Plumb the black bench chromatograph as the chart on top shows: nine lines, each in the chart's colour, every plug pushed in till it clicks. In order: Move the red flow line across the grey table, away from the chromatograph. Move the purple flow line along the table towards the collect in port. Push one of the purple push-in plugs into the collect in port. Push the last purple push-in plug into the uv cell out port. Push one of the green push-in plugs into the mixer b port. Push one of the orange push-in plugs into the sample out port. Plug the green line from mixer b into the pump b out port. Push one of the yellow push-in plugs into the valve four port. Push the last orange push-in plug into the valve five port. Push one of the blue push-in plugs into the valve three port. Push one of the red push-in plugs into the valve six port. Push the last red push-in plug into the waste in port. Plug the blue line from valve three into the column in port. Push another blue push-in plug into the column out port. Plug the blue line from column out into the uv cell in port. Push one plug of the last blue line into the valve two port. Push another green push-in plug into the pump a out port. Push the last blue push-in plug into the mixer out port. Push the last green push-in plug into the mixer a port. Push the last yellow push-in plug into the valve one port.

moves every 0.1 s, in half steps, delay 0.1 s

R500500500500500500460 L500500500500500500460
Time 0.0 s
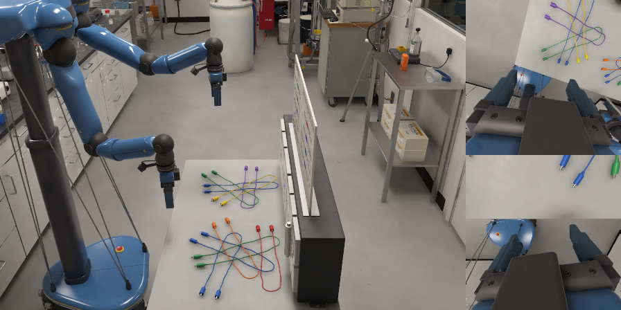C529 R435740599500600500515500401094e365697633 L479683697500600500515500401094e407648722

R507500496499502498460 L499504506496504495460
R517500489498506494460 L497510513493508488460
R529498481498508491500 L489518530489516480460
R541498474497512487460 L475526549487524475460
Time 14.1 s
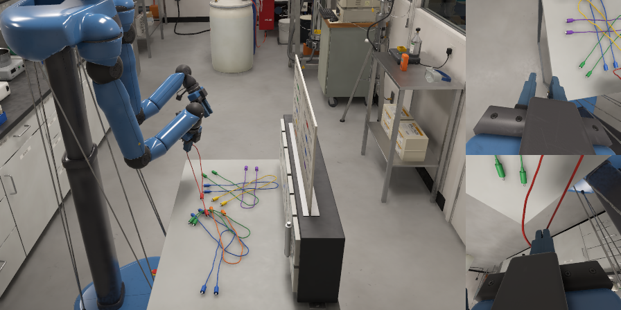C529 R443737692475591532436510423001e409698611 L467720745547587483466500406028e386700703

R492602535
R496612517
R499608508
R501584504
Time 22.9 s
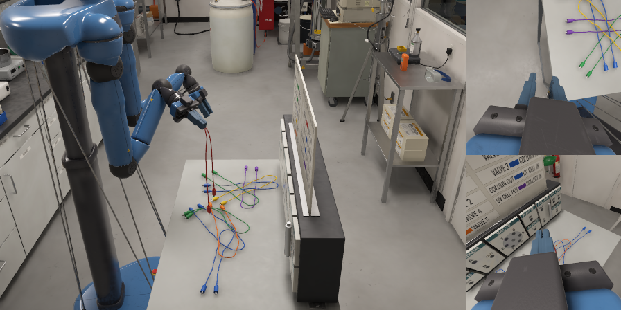C529 R471671611569538438433499426000e397700597 L467720745547587483466500406028e386700703

R484504474476512499500
R476508458459518497500
R467510444445524493500
R457516429443524490500
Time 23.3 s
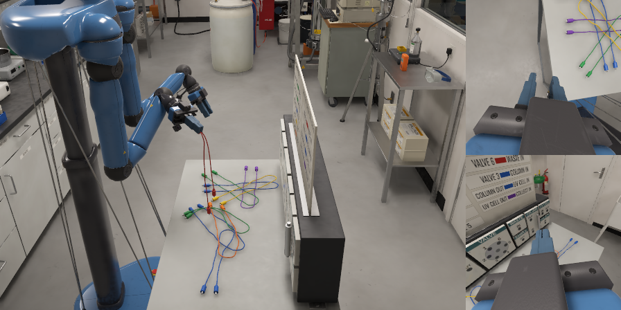C529 R467672604562520424425484435000e394700592 L467720745547587483466500406028e386700703

R451522416450520489500
R453536409468512493500
R458552408488508502500
R464566413507516521500
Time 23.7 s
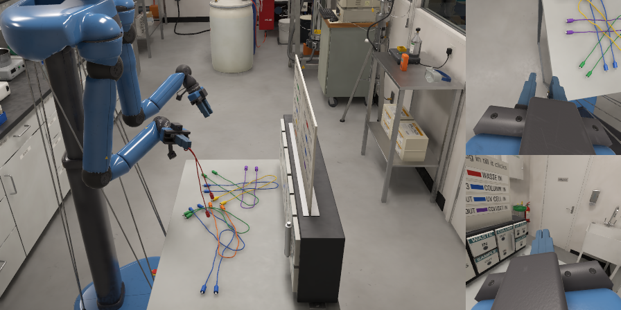C529 R457679585552491415417471453000e380696575 L467720745547587483466500406028e386700703

R472576419519526539500
R479580427533528550500
R484578433547528554500
R486574439549528553500
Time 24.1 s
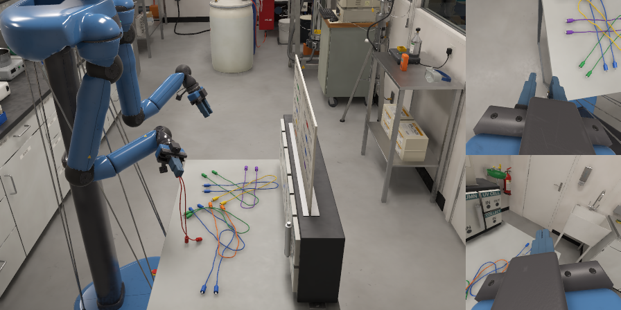C529 R451696566533520408421453461000e368693573 L467720745547587483466500406028e386700703

R489572442548526552500
R490576438541526549500
R491582432529528548500
R491588430530524546500
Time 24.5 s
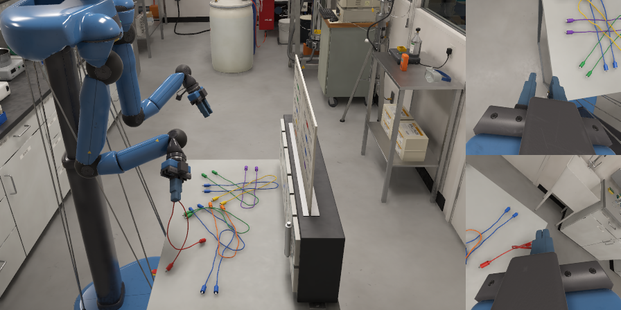C529 R448713552499555417434437460000e369696592 L467720745547587483466500406028e386700703

R491588427540520539500
R490586428549514522500
R490584428557508500500
R491584432557502481500
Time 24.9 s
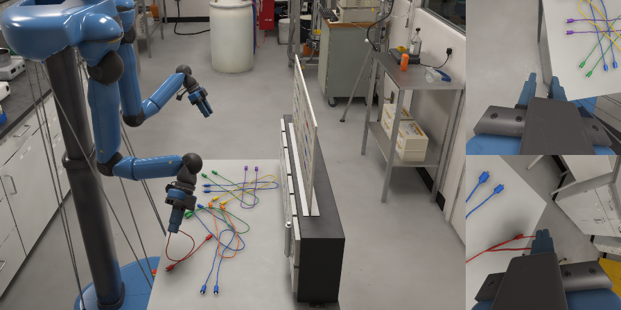C529 R445733536473575440443437447000e385700599 L467720745547587483466500406028e386700703

R492580437554496466500
R493578438552496462500
R496578436551498471500
R496580436546498480500
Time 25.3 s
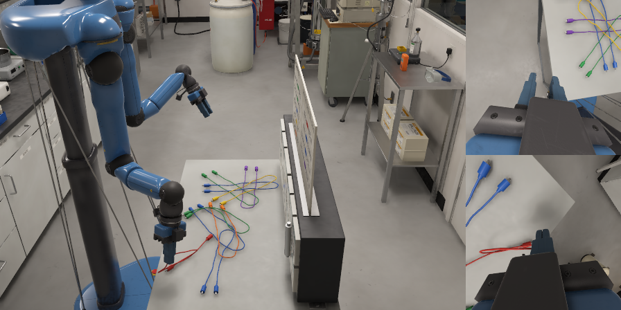C529 R443752522493597477434478429000e394700598 L466720745547586483466500406028e386700703

R496580436535498489500
R494572443523500497500
R494552458510500500500
R497528477
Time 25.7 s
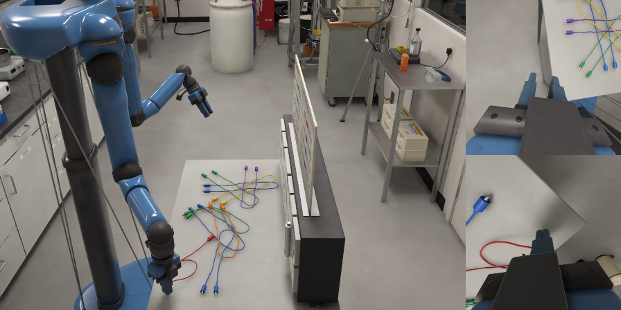C529 R441769509499600501433500426000e405699580 L467720745547587483466500406028e386700703

R498510491
hold
hold
hold
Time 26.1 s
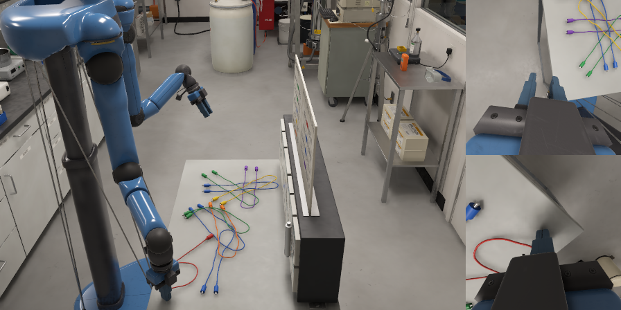C529 R441772507499600501433500425000e406698577 L467720745547586483466500406028e386700703

hold
hold
hold
hold
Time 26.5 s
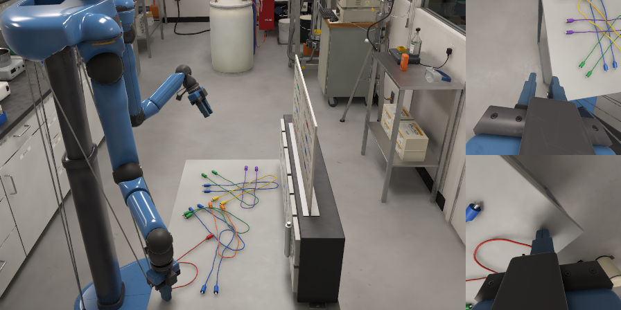C529 R441772507499600501433500425000e406698577 L467720745547587483466500406028e386700703

R500500500500500500528
hold
hold
hold
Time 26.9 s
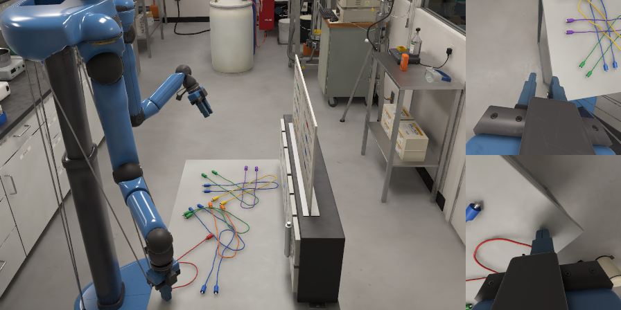C529 R441772507499600501433500425004e406698577 L467720745547587483466500406028e386700703

hold
hold
R501494502500500500488
R503478500
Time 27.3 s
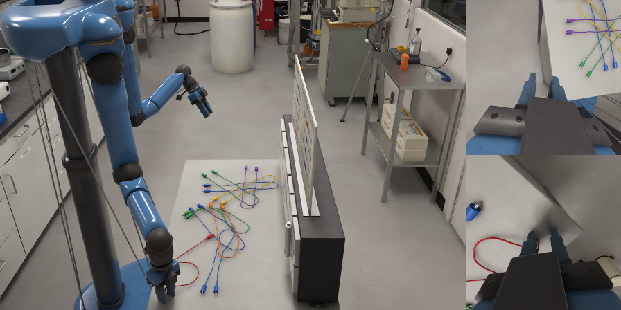C529 R441771507499600501433500425028e406698577 L467720745547587483466500406028e386700703

R508458506499498498500
R523434531499496498500
R542426561499492498500
R562444588496486498500
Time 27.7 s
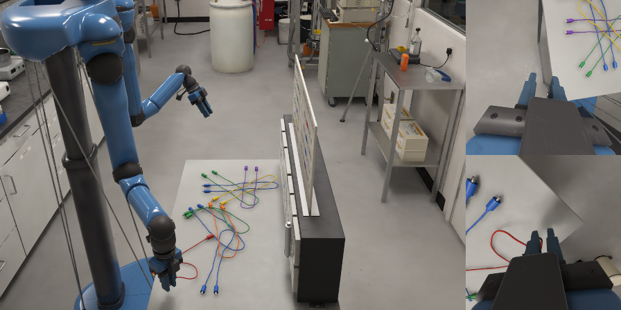C529 R445760512500600500435500424016e405698580 L467720745547587483466500406028e386700703

R575468610495480497500
R578482617497476497500
R577490618500474497500
R578494620502474496500
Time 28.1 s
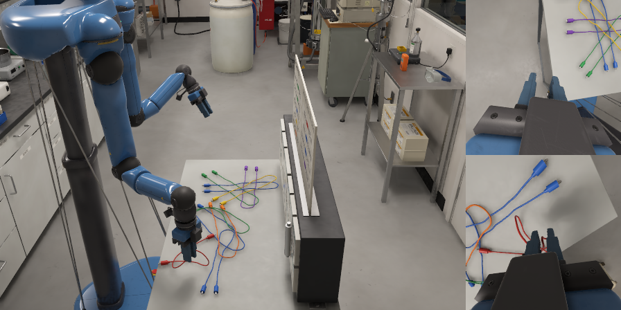C529 R461753536502600496448498415016e402700591 L467720745547587483466500406028e386700703

R576498621502474496500
R576500621502472496500
R575500622502472496500
R575502625503474497500
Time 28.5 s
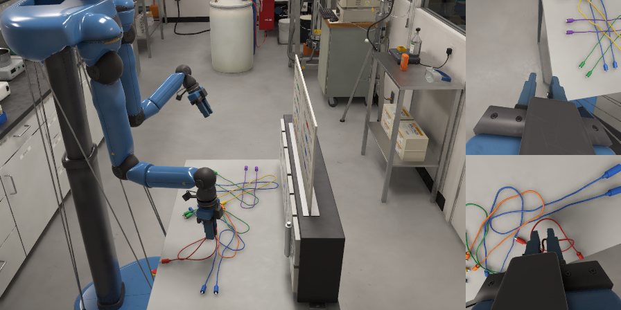C529 R478753562505600497467499406016e401700594 L467720745547587483466500406028e386700703

R575504625502476499500
R572506625502478499500
R569508625504480499500
R567512626504482502500
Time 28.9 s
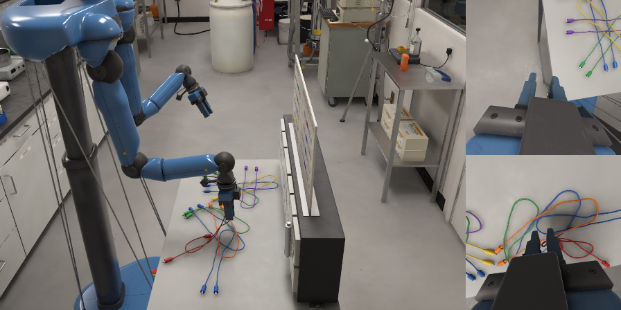C529 R494754590506600498484499401016e409699595 L467720745547587483466500406028e386700703

R563514624503484503500
R557520619501488504500
R547524604502492506500
R529526570501496504500
